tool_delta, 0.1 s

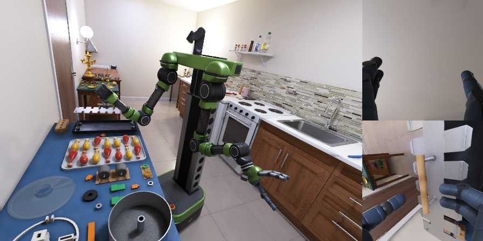R -500 433 1174, -20 79 57, 26 61 -75, 49, tips 0 -34 130, 12 32 132, -12 33 132. L 465 462 490, 48 -8 -88, 4 100 -7, 126, tips 0 75 145, 12 -74 147, -12 -74 147. Base. Camera 652, 6 39 92, 99 -15 0

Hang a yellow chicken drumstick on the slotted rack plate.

R500492471500500500499t500500500i500500500m500500500 L500500500500500500500 B500500500
